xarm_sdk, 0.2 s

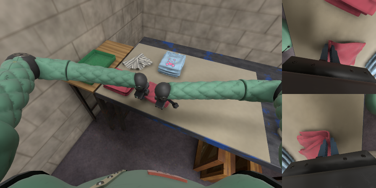R 581 -139 843, 25 -13 -96, -85 46 -28, 11. L 647 -19 845, 24 -13 -96, 85 -46 27, 8. Base. Head 0 52. Camera 137 -1 1520, 62 0 -79, 0 -100 0
right.set_servo_cartesian([581.3, -139.0, 842.8, -163.9, 0.2, -118.3])
right.set_gripper_position(82)
left.set_servo_cartesian([647.0, -18.9, 844.5, 164.1, 0.1, 61.4])
left.set_gripper_position(66)
base.move(0.0, 0.0, 0.0)
head.move(0.0, 51.5)

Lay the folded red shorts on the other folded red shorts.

right.set_servo_cartesian([584.2, -141.4, 841.5, -164.0, 0.2, -118.3])
right.set_gripper_position(40)
left.set_servo_cartesian([649.9, -20.4, 841.3, 164.2, 0.1, 61.4])
left.set_gripper_position(50)
base.move(-0.2, 0.0, 0.0)
